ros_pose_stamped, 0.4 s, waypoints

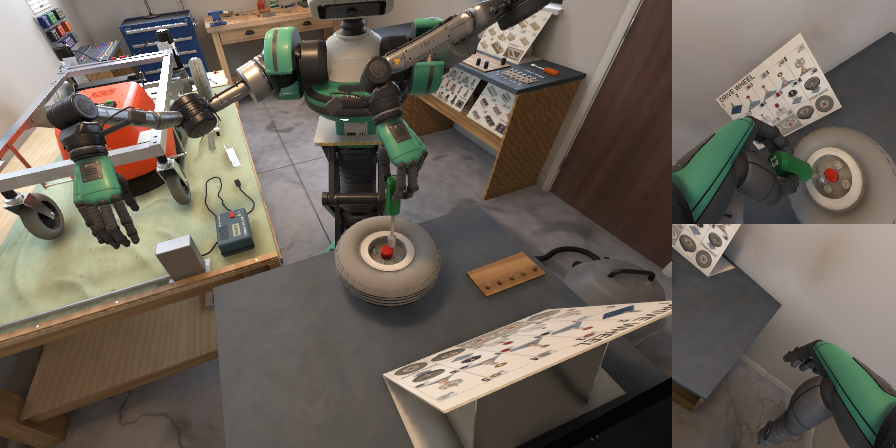R 584 -436 281, 0 0 -100, 89 46 0, 95, tips 15 -8 124, 21 102 126, 4 102 125, -12 103 122, -27 100 104. L 489 99 286, 0 -1 -100, -84 -54 0, 24, tips 15 -26 124, 24 -65 125, 7 -65 125, -10 -43 56, -22 -42 51. Base. Camera 1016 50 690, -72 -11 -69, -8 99 -7
right_pose: {position: {x: 0.5838, y: -0.4360, z: 0.2810}, orientation: {x: -0.519, y: -0.855, z: -0.002, w: 0.000}}
right_gripper: {position: 0.0952}
right_thumb: {thumb_x: 0.0151, thumb_y: -0.0084, thumb_z: 0.1239}
right_index: {index_x: 0.0208, index_y: 0.1018, index_z: 0.1255}
right_middle: {middle_x: 0.0041, middle_y: 0.1018, middle_z: 0.1252}
right_ring: {ring_x: -0.0123, ring_y: 0.1027, ring_z: 0.1216}
right_little: {little_x: -0.0274, little_y: 0.1005, little_z: 0.1044}
left_pose: {position: {x: 0.4893, y: 0.0993, z: 0.2861}, orientation: {x: 0.877, y: -0.480, z: 0.003, w: 0.002}}
left_gripper: {position: 0.0236}
left_thumb: {thumb_x: 0.0154, thumb_y: -0.0262, thumb_z: 0.1242}
left_index: {index_x: 0.0243, index_y: -0.0646, index_z: 0.1253}
left_middle: {middle_x: 0.0065, middle_y: -0.0649, middle_z: 0.1249}
left_ring: {ring_x: -0.0098, ring_y: -0.0429, ring_z: 0.0560}
left_little: {little_x: -0.0217, little_y: -0.0415, little_z: 0.0510}
base: {forward: 0.0000, left: 0.0000, turn_left: 0.000}

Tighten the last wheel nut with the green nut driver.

right_pose: {position: {x: 0.5835, y: -0.4363, z: 0.2812}, orientation: {x: -0.519, y: -0.855, z: -0.001, w: -0.001}}
right_gripper: {position: 0.0960}
right_thumb: {thumb_x: 0.0148, thumb_y: -0.0094, thumb_z: 0.1242}
right_index: {index_x: 0.0209, index_y: 0.1024, index_z: 0.1249}
right_middle: {middle_x: 0.0041, middle_y: 0.1016, middle_z: 0.1252}
right_little: {little_x: -0.0278, little_y: 0.1019, little_z: 0.1036}
left_pose: {position: {x: 0.5238, y: 0.0941, z: 0.2881}, orientation: {x: 0.806, y: -0.591, z: 0.003, w: 0.001}}
left_gripper: {position: 0.0093}
left_thumb: {thumb_x: 0.0171, thumb_y: -0.0426, thumb_z: 0.1201}
left_index: {index_x: 0.0228, index_y: -0.0554, index_z: 0.1225}
left_middle: {middle_x: 0.0062, middle_y: -0.0577, middle_z: 0.1221}
left_ring: {ring_x: -0.0100, ring_y: -0.0432, ring_z: 0.0558}
left_little: {little_x: -0.0209, little_y: -0.0406, little_z: 0.0517}
